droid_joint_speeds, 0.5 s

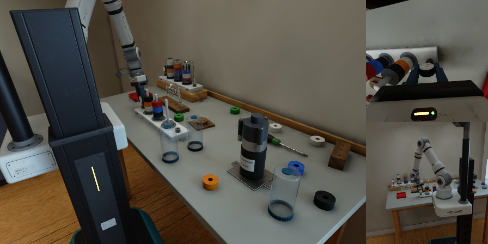R joints 51 32 128 -21 29 53, 267 -317 73, -21 -1 -98, 97 8 -21, 38. Torso joints 538. Base. Camera -808 3 465, 80 -41 -44, -48 -88 -6

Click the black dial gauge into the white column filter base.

[-0.01, 0.01, 0.00, -0.03, -0.01, 0.04, 0.73, -0.002, 0.000, 0.000, 0.000]
